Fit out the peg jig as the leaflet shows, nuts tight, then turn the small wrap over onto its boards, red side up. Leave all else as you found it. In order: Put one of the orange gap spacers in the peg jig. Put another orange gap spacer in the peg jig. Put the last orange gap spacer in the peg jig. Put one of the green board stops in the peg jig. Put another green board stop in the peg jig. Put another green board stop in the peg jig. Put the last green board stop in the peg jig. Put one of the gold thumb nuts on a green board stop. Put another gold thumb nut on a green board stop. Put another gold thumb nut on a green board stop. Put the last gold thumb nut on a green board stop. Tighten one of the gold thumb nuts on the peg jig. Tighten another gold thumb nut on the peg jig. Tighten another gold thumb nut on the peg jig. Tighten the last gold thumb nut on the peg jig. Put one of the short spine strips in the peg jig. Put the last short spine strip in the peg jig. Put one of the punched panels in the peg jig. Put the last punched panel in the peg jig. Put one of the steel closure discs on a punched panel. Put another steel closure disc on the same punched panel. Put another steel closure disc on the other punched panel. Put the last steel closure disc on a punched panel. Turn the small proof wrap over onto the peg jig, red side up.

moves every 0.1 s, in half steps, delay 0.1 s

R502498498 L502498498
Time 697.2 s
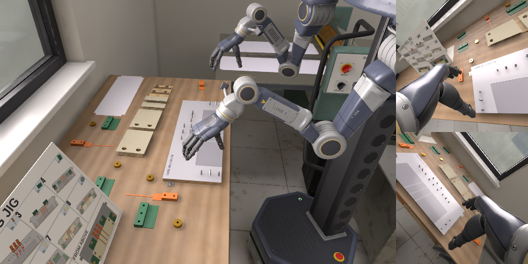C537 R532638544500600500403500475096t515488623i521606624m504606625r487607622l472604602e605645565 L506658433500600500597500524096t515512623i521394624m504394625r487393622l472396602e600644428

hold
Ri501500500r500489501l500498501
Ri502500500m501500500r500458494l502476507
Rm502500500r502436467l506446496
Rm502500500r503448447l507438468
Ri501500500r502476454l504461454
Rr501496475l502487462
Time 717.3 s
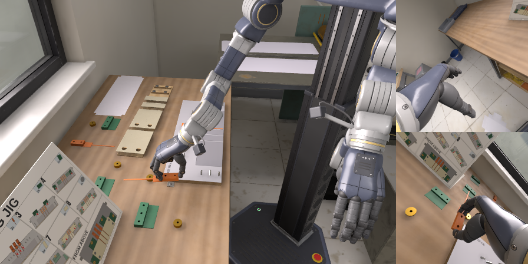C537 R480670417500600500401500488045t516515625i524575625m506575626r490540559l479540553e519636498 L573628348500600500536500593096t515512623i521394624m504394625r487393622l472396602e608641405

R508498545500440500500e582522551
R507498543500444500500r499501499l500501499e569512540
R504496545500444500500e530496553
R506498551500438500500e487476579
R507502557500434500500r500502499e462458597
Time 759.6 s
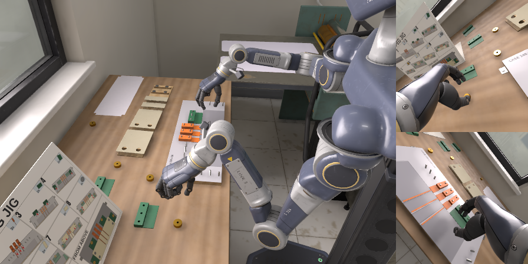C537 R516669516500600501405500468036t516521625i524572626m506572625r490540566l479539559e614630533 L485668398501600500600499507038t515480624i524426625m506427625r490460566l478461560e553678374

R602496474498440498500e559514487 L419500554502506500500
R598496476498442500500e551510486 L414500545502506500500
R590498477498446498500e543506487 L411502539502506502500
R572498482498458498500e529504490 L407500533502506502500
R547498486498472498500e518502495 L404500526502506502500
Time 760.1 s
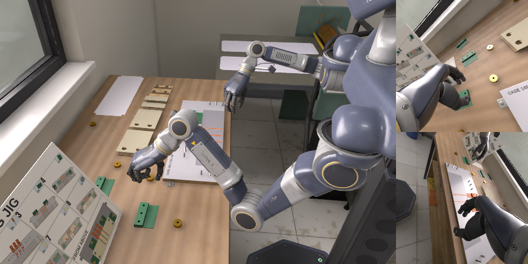C537 R542668511499600501434500425036t516521625i524572626m506572625r490540566l479539559e631634530 L461669413501600499600499501039t515480624i524426625m506427625r490460566l478461560e538669381

R525498492498486498500 L402500522502506502500
L402500518502506502500
L401500514502504502500
L401502512502504502500
L407506510502504502500
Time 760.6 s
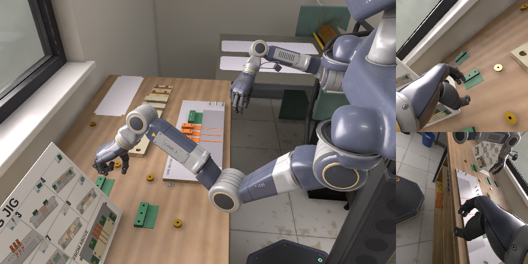C537 R547668509500600500441500419036t516521625i524572626m506572625r490540566l479539559e634634529 L434669420501600500600499495039t515480624i524426625m506427625r490460566l478461560e523655386

L417514507502504502500
L446522502
L474524498
L490516495
hold
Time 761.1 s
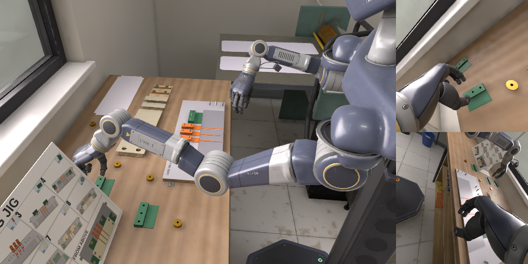C537 R547668509500600500441500419036t516521625i524572626m506572625r490540566l479539559e634634529 L418674422501600500600499493039t515480624i524426625m506427625r490460566l478461560e513641388

L502502496500500502500
hold
hold
hold
L502516498
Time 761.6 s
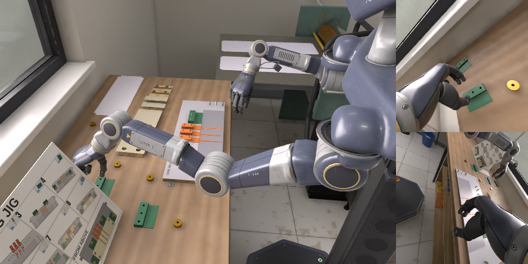C537 R547668509500600500441500419036t516521625i524572626m506572625r490540566l479539559e633634529 L418675422500600500600500493039t515480624i524426625m506427625r490460566l478461560e514642388

L504536498
L506544498
L504544498
L504538498
L502530498
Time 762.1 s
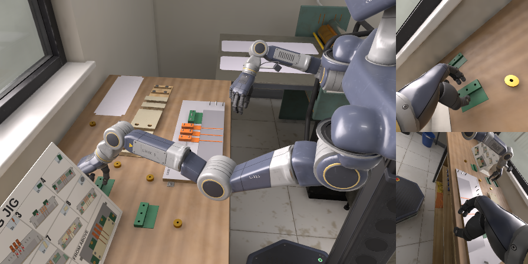C537 R547668509500600500441500419036t516521625i524572626m506572625r490540566l479539559e633634529 L418685422500600500600500493039t515480624i524426625m506427625r490460566l478461560e515645387

L502518498
hold
hold
Lt500497500i500504500m500503500
Lt500496500m500504500
Li500504500
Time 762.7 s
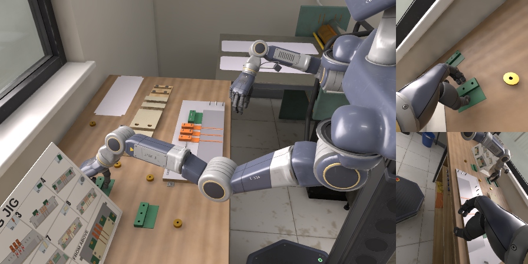C537 R547668509500600500441500419036t516521625i524572626m506572625r490540566l479539559e633634529 L419688422500600500600500493036t515479624i524428625m506428625r490460566l478461560e516646387

Lt500497500i500504500m500504500
Lt500497500i500504500m500504500
Li500504500m500504500
Lt500497500i500504500m500504500
Lt500497500i500504500m500504500
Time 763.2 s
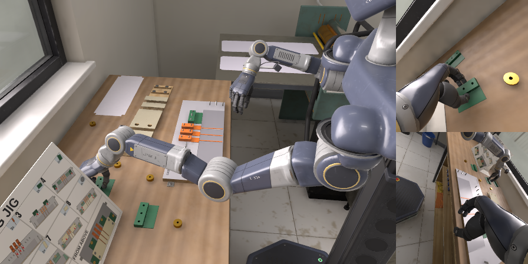C537 R547668509500600500441500419036t516521625i524572626m506572625r490540566l479539559e633634529 L419688422500600500600500493026t515474624i524434625m506434625r490460566l478461560e516646387

Lt500497500i500504500m500504500
Li500501499m500501499l500500499
Lt501488497i499504498m500504498r500500498l501500497
Lt501480494i498508497m500507496r500500497
L502496496t502479494i498509498m500508497
L502478498i499510498m500510497r500500497l501500497
L502456498i499511497r500500497
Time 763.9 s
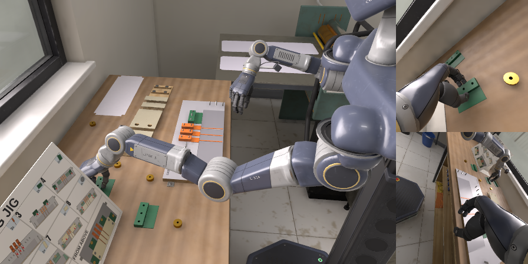C537 R547668509500600500441500419036t516521625i524572626m506572625r490540566l479539559e633634529 L419688422500600500600500493021t516472624i523436625m506436624r490460564l479461557e516646387

L508432503
L517420507t501481494m499510496r500500497l500500498
L542430524
L569456538500502500500r500499497l500499498
L584480547
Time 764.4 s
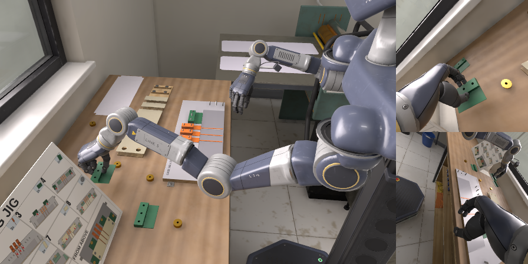C537 R547668509500600500441500419036t516521625i524572626m506572625r490540566l479539559e634634529 L423671425500600500600500493021t515472624i524436625m506436625r490460560l479461554e516645389

L588494551
L590500552r500499498l500499498
L590502552
L590502552500502498500
L590500552r500498499l500499499
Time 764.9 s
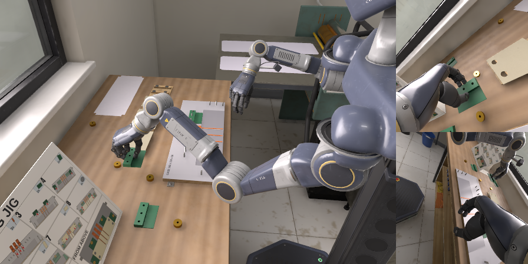C537 R547668509500600500441500419036t516521625i524572626m506572625r490540566l479539559e633634529 L447669439499600500600501492021t515472624i524436625m506436625r490459557l478459551e527656394

L590500552
L590500552
L588500551
L586500549
L584500549500502500500
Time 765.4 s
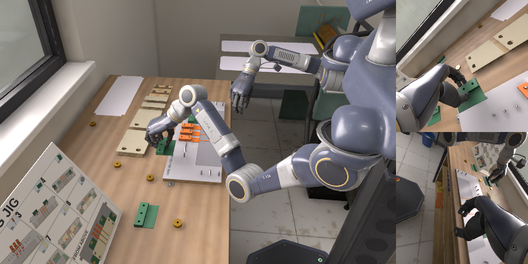C537 R547668509500600500441500419036t516521625i524572626m506572625r490540566l479539559e633634529 L472669454500600500600500492021t515472624i524436625m506436625r490457556l478458551e538661399

L579504545
L556514529
L529522514
L512522505
L504516498
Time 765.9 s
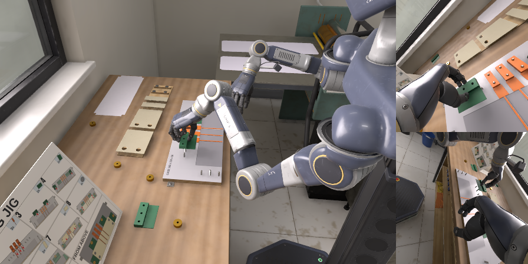C537 R547668509500600500441500419036t516521625i524572626m506572625r490540566l479539559e633634529 L489673465499600500600501491021t515472624i524436625m506436625r490457556l478458551e545664402

L500510498
L500508498
hold
hold
hold
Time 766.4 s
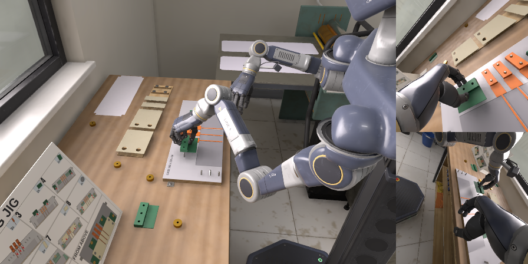C537 R547668509500600500441500419036t516521625i524572626m506572625r490540566l479539559e633634529 L489676465500600500600500491021t515472624i524436625m506436625r490457556l478458551e545665401

L502512498
L502522500
L502522500500502500500
L502520498
L502520498
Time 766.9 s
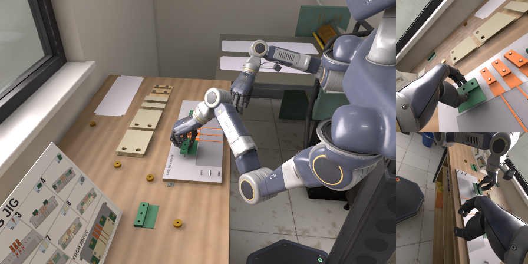C537 R547668509500600500441500419036t516521625i524572626m506572625r490540566l479539559e633634529 L490679465500600500600500490021t515472624i524436625m506436625r490457556l478458551e546666400

L502518498502500500500
L502518498
L500516498
L500508496
hold
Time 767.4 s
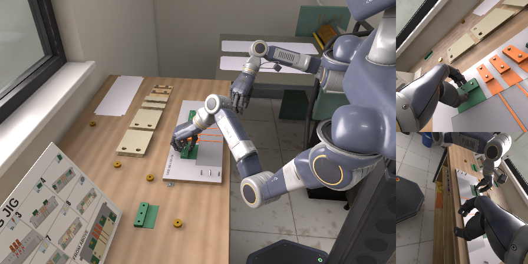C537 R547668509500600500441500419036t516521625i524572626m506572625r490540566l479539559e633634529 L490684465499600501599501490021t515472624i524436625m506436625r490457556l478458551e548667398

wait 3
Rt499499500i500502500m500502500 Lt501490497i499505498m500505498
Lt499500500i500501500m500501500
Ri500501500 Lt500502500i500498500m500498500
Rt500499500 Lt500503500i500497500m500497500
L502508496t500504500i500496500m500496500
Lt500506500i500494500m500494500r500501502l500501501
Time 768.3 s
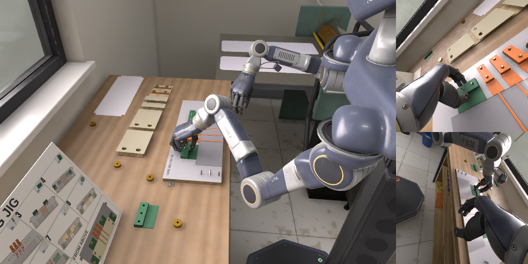C537 R547668509500600500441500419039t515520625i524574626m506574625r490540566l479539559e633634529 L489684465500600501599500490025t515474624i524434625m506434625r490457556l478458551e547668398

Lt500507501i500495500r500503503l501502505
Lt500508501m500496500r500502506l500501504
Lt499508501i500498500r500501504l501502504
Lt499508501l500501504
L504496496t499508501r500499504l501501504
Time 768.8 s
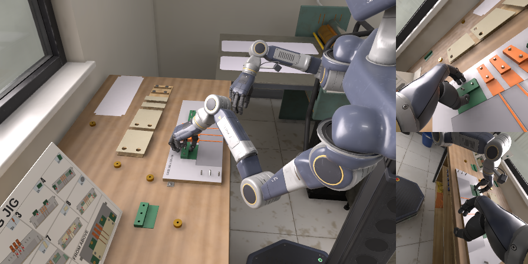C537 R547668509500600500441500419039t515520625i524574626m506574625r490540566l479539559e633634529 L489684465500600501599500490034t515477623i524428625m506428625r490460561l478461555e547667398

L504478496t499508502
R495498490502502500500 L503450492t500503501
R482498472502506500500 L502428480t500496500r500500502l500500501
R468500453500512500500 L502436452
R453500434500516500500e463502509 L505464420t500495499r500501501
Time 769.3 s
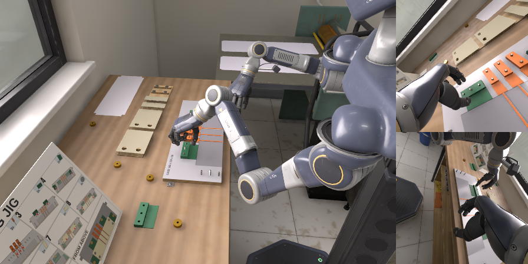C537 R544668506500600500438500421039t515520625i524574626m506574625r490540566l479539559e632634529 L490673462499600501599501490040t515482625i524428625m506428625r490459565l479461559e546665400

R444500421500518500500e449498512 L506488400
R439500417500520502500e439498511 L507496396
R437500415500522502500e429496510 L507498396
R439500417500522502500 L508498398498500500500
R439500417500522502500 L509498396
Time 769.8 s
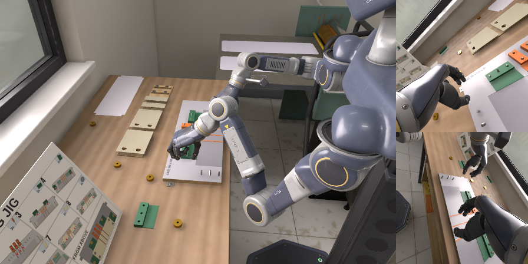C537 R527668484501600500425501434039t515520625i524574626m506574625r490540566l479539559e616634532 L491670435499600501599501490036t515479624i524428625m506428625r490460566l479461559e549673388

R439500415500522500500 L507498396498500498500
R437500415502522500500e397488488 L507498396
R437500417502522502500e395488477 L507498396
R439500415500522502500e396494465 L506498398
R439500417500522502500e397496455 L508498398
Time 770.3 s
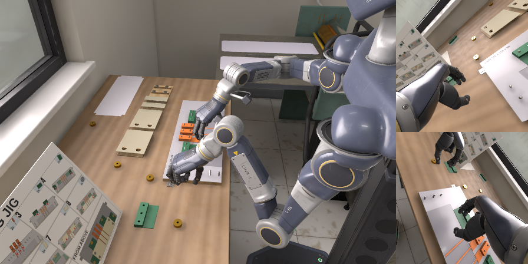C537 R510669461501600500413501451039t515520625i524574626m506574625r490540566l479539559e589631529 L493669407500600500599500490036t515479624i524428625m506428625r490460566l479461559e556678375

R439500417500522502500e400494446 L508496398498500500500
R439500417500522502500e403492436 L506498398
R439500417500522502500e410492428 L506498400
R439500417500522500500e416490421 L508498406
R438500419502522500500e423486413 L506498422
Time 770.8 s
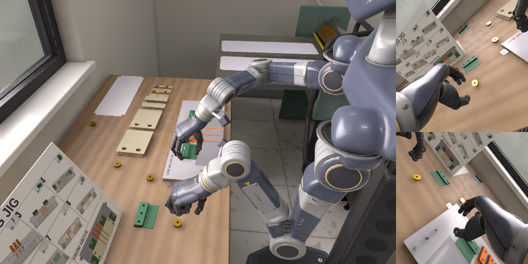C537 R492669437501600500405501470039t515520625i524574626m506574625r490540566l479539559e562629513 L495669379500600500599500490036t515479624i524428625m506428625r490460566l479461559e562681368

R438500419502522502500e433488408 L507498444
R438500419500522502500e442488403 L505498468
R438500419500522502500e448484397 L503498488
R438500421500522502500e457480392
R438500421500522502500e467480385
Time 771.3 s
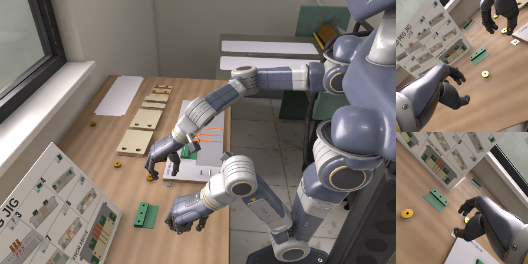C537 R474669414501600501400501491039t515520625i524574626m506574625r490540566l479539559e543625486 L496669368500600500599500490036t515479624i524428625m506428625r490460566l479461559e563681367

R442502423500522502500e478482378 L502498500
R446508429500520502500e488482375
R456516444500516502500
R475524468
R489524489500502502500
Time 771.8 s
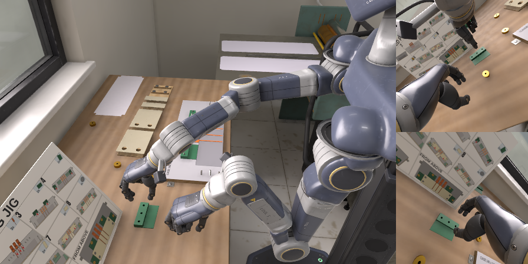C537 R459672395501600501400501509039t515520625i524574626m506574625r490540566l479539559e538620454 L495669367500600500599500490036t515479624i524428625m506428625r490460566l479461559e562681367

R498514502
hold
hold
hold
hold
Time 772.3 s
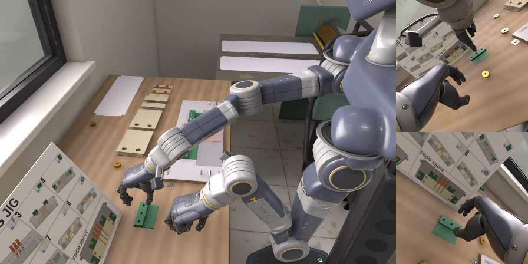C537 R458675394500600500400500509039t515520625i524574626m506574625r490540566l479539559e539621450 L495669368500600500599500490036t515479624i524428625m506428625r490460566l479461559e562681367

hold
hold
R503498506 L504498504
hold
hold
R504498500
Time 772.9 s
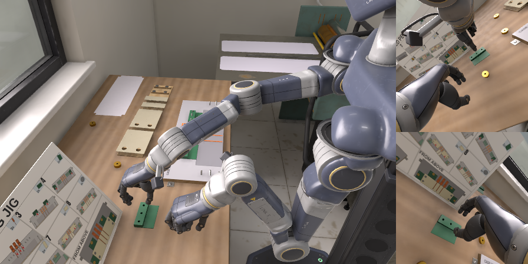C537 R458675395500600500400500509039t515520625i524574626m506574625r490540566l479539559e539621450 L496669368500600500599500490036t515479624i524428625m506428625r490460566l479461559e562681367

hold
R504504500
R504522500
R504538498
R504544498
R504542498498502502500
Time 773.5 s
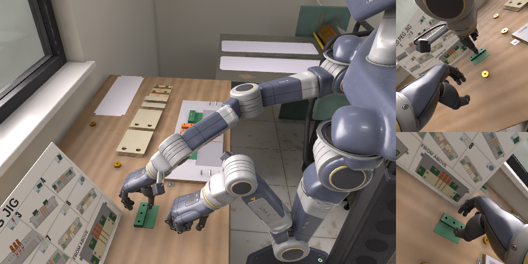C537 R459681394501600501400500509039t515520625i524574626m506574625r490540566l479539559e540623450 L496669368500600500599500490036t515479624i524428625m506428625r490460566l479461559e563681367

R504536500
R504526502
R504512500
hold
hold
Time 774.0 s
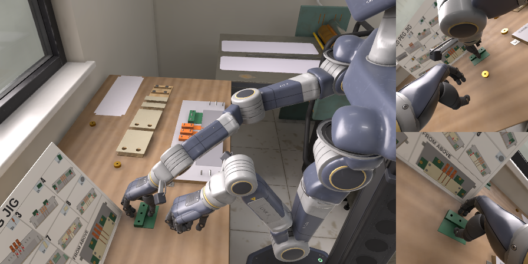C537 R459688394500600500400500510039t515520624i524574626m506574625r490540566l479539559e541627448 L496668368500600500599500490036t515479624i524428625m506428625r490460566l479461559e562681367

Rt500505500i500494500m500495500
hold
Ri500494500m500495500
Rt501505500i500494500m500495500
Rt501505500i500496500m500495500
Rt501506500i500499500m500495500
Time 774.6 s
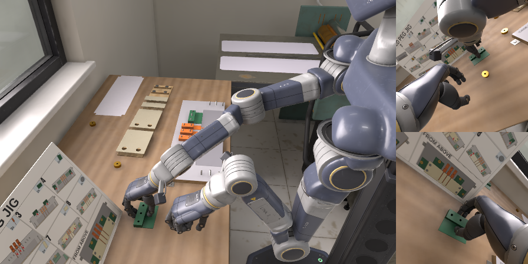C537 R459688394500600499400500510030t514523625i524568626m506569625r490540566l479539559e541627448 L496669368500600500599500490036t515479624i524428625m506428625r490460566l479461559e563681367

Rt500506500m500501500
R504504502t500506499
Rt500506499
Rt500506499
Rt500502499i499496499m500498499
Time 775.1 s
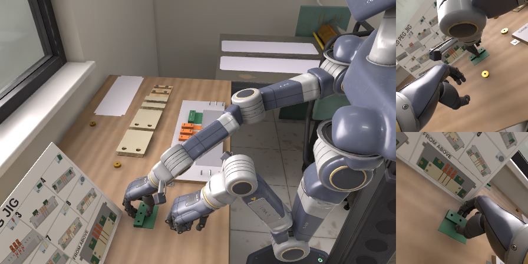C537 R459688394500600499400500510024t515529625i524568626m506569626r490540566l479539559e541627448 L496668368500600500599500490036t515479624i524428625m506428625r490460566l479461559e562681367

Rt501510497i499492498m500494498r500500499l500500499
Rt502517495i498488497m500490497r500500497l500500497
Rt502522493i498487496m500490496
R504496502r500500497
R504476502r500500497l501501498
R506450504l501501498
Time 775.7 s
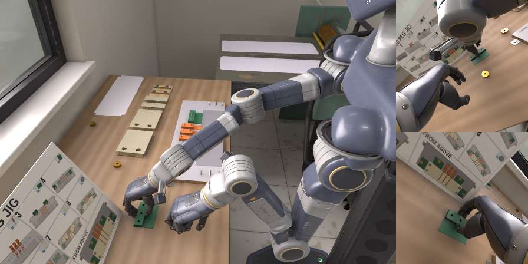C537 R459688394500600500400500510021t515530624i523566625m506566625r490540562l479540556e541627448 L496669368500600500599500490036t515479624i524428625m506428625r490460566l479461559e562681367

R511422509r500500497l501501498e487466531
R523416516500492500500t503521493r500501497l500500498e486466551
R542440530500466500500e491490590
R557468543500444498500m499492497r500501497l500500498e504512619
R570484554500436498500e520524626
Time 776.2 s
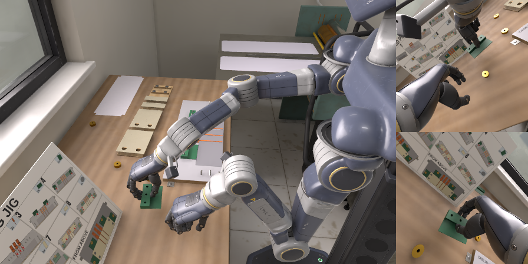C537 R467670400500600500401500487021t515530624i523565625m506566625r490541558l479540553e539623469 L496669368500600500599500490036t515479624i524428625m506428625r490460566l479461559e562681367

R579494559500432500500e534528625
R581498559498432500500r500501499l500501499
R583498559500432498500
R583498559500430498500
R581500559498430498500
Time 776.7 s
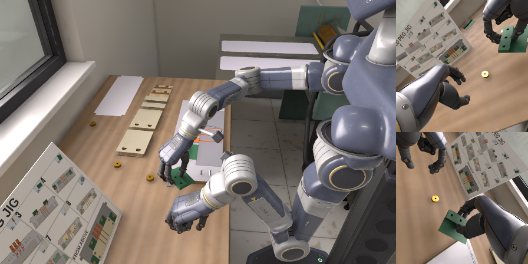C537 R487669415499600501424500434021t515530624i523565625m506566625r490542556l478541551e548629494 L496669368500600500599500490036t515479624i524428625m506428625r490460566l479461559e563681367

R579500559498432498500e551518562
R577500559500432498500
R570500552500432498500
R559504541498438498500
R544514530500462500500
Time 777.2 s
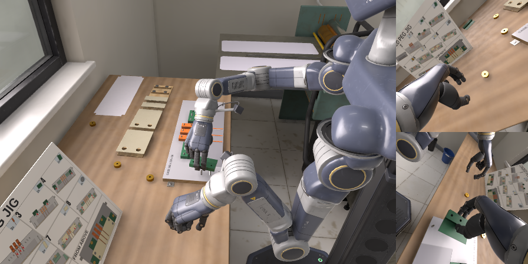C537 R507670430500600500479500402021t515530624i523565625m506566625r490542556l478542551e561634510 L496668368500600500599500490036t515479624i524428625m506428625r490460566l479461559e562681367

R530522521500486500500
R515520509500496498500
R504514502e502502500
R502514498
R502512500
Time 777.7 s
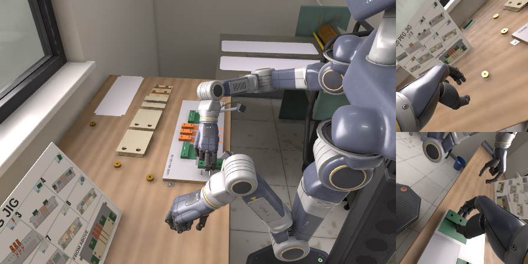C537 R512675434500600500490500400021t515530624i523565625m506566625r490542556l478542551e566638512 L496668368500600499599500490036t515479624i524428625m506428625r490460566l479461559e562681367

R502506500
hold
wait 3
R500498498
hold
R502500498
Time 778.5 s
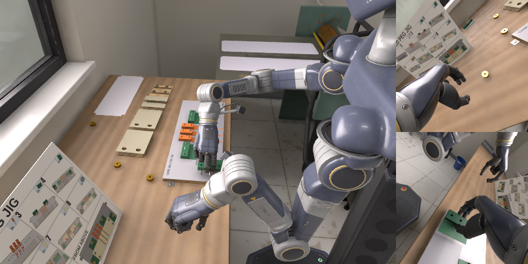C537 R512676434500600500490500400021t515530624i523565625m506566625r490542556l478542551e566639512 L496669368500600500599500490036t515479624i524428625m506428625r490460566l479461559e563681367

hold
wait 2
R502506500500502500500
R504516502500504500500
R504520502
R502518500
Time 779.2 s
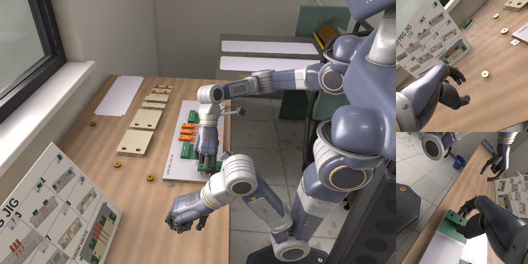C537 R512678434500600500489500401021t515530624i523565625m506566625r490542556l478542551e567640512 L496669368500600500599500490036t515479624i524428625m506428625r490460566l479461559e563681367

R502516500
R502518498
R502518498
R502514498t502521493i499489497m500492498r499501499e502500502
R502508500e500498502
